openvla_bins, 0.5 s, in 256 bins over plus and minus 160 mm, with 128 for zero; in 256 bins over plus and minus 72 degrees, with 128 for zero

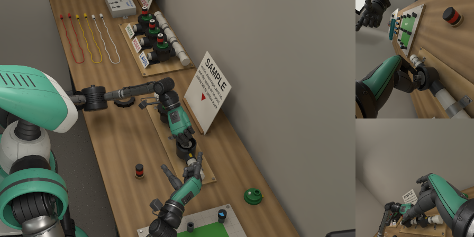R 14 129 1395, -20 -73 66, 94 -33 -9, 71, tips 15 -12 123, 15 105 124, 6 43 75, -10 40 66, -21 39 60. L 32 84 1696, 44 62 64, -7 -69 72, 7, tips 15 -29 124, 16 -56 125, 7 -45 63, -10 -42 56, -22 -42 51. Base. Camera 1317, 3 -72 -69

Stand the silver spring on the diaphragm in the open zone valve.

128 128 128 128 128 128 189 128 128 128 128 128 128 128 128 128 128 128 128 128 128 128 128 129 129 128 128 128 0 128 133 130 127 123 130 128 128 128 128 128 128 128 128 128 128 128 128
